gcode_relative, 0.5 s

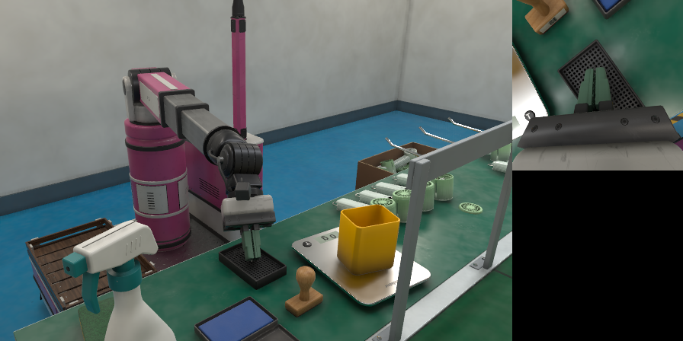R 213 956 786, 31 58 -75, 89 -47 0, 2. Camera 630 1484 1230, -58 -72 -38, -78 63 0

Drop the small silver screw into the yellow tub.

G91 G1 X-11.9 Y10.3 Z43.1 A0.3 B-0.4 C0.8 S0.0
